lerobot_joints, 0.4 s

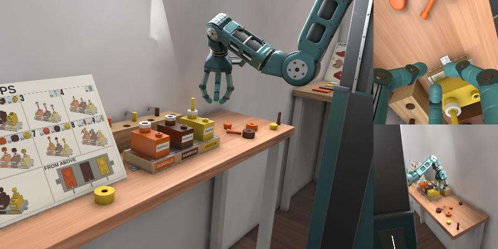R joints 59 10 108 -37 -99 -124, 214 -346 138, 0 0 -100, 60 80 1, 27, tips 0 -22 152, 19 11 152, -19 11 152. Torso joints 813. Base. Camera 854 586 397, -47 -83 -30, -87 48 4
{"j1.pos": 58.8, "j2.pos": 9.8, "j3.pos": 108.3, "j4.pos": -36.8, "j5.pos": -98.7, "j6.pos": -124.2, "grip.pos": 18, "thumb_x.pos": 0.0, "thumb_y.pos": -22.0, "thumb_z.pos": 152.4, "index_x.pos": 18.7, "index_y.pos": 10.8, "index_z.pos": 152.3, "middle_x.pos": -19.0, "middle_y.pos": 11.0, "middle_z.pos": 152.3, "t1.pos": 813.4, "forward.pos": 0.0, "left.pos": 0.0, "turn_left.pos": 0.0}

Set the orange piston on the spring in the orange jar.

{"j1.pos": 65.5, "j2.pos": 9.2, "j3.pos": 98.9, "j4.pos": -40.0, "j5.pos": -97.6, "j6.pos": -109.9, "grip.pos": 19, "thumb_x.pos": 0.0, "thumb_y.pos": -22.1, "thumb_z.pos": 152.4, "index_x.pos": 18.6, "index_y.pos": 10.3, "index_z.pos": 152.3, "middle_x.pos": -19.3, "middle_y.pos": 11.0, "middle_z.pos": 152.4, "t1.pos": 813.4, "forward.pos": 0.0, "left.pos": 0.0, "turn_left.pos": 0.0}
